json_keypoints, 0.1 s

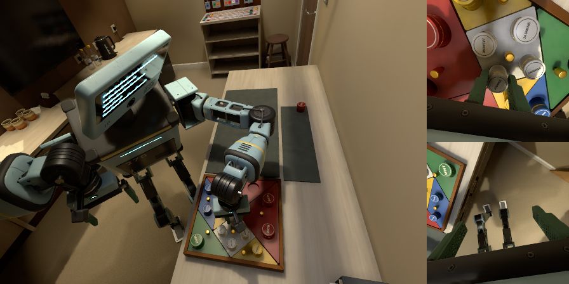R 413 -128 274, 0 0 -100, 0 -100 0, 110. L 534 169 61, 0 0 -100, -45 -89 0, 31. Base. Camera 829 62 767, -67 23 -70, 48 86 -17
{"right": {"points": [412.9, -128.5, 393.7, 413.0, -63.4, 273.7, 412.8, -193.4, 273.7]}, "left": {"points": [534.2, 169.3, 181.0, 522.9, 146.5, 61.0, 546.0, 191.6, 61.0]}, "base": [0.0, 0.0, 0.000]}

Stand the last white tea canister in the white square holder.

{"left": {"points": [534.2, 169.4, 176.0, 525.0, 150.5, 56.0, 543.9, 187.6, 56.0]}, "base": [0.0, 0.1, 0.000]}
